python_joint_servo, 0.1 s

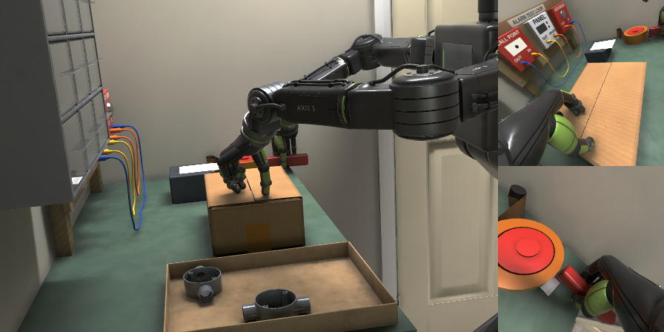R joints 95 72 -116 99 58 -80 114, 441 -488 19, -2 10 -100, 20 -98 -10, 15, tips 17 30 124, 20 62 126, 3 59 124, -13 56 122, -27 56 109. L joints 87 39 -89 90 93 -49 13, 545 77 121, -14 -19 -97, -77 64 -1, 48, tips 15 -15 125, 23 -78 125, 6 -79 125, -10 -40 66, -22 -39 60. Torso joints 370. Base. Camera 559 1201 450, -1 -97 -24, -100 3 -8
right.servo_j([1.660, 1.250, -2.019, 1.726, 1.009, -1.399, 1.990])
right.gripper.move(0.015)
right.move_thumb(0.017, 0.030, 0.124)
right.move_index(0.020, 0.062, 0.126)
right.move_middle(0.003, 0.059, 0.124)
right.move_ring(-0.013, 0.056, 0.122)
right.move_little(-0.027, 0.056, 0.109)
left.servo_j([1.518, 0.685, -1.561, 1.563, 1.620, -0.858, 0.232])
left.gripper.move(0.048)
left.move_thumb(0.015, -0.015, 0.125)
left.move_index(0.023, -0.078, 0.125)
left.move_middle(0.006, -0.079, 0.125)
left.move_ring(-0.010, -0.040, 0.066)
left.move_little(-0.022, -0.039, 0.060)
torso.move(0.370)
base.move(0.000, 0.000, 0.000)

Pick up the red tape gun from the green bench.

right.servo_j([1.658, 1.321, -2.016, 1.818, 0.978, -1.423, 2.008])
right.gripper.move(0.000)
right.move_thumb(0.021, 0.074, 0.101)
right.move_index(0.019, 0.034, 0.114)
right.move_middle(0.004, 0.048, 0.119)
right.move_ring(-0.012, 0.050, 0.119)
left.servo_j([1.510, 0.681, -1.567, 1.560, 1.620, -0.858, 0.232])
left.move_thumb(0.014, -0.018, 0.124)
left.move_middle(0.006, -0.084, 0.127)
left.move_little(-0.021, -0.039, 0.060)
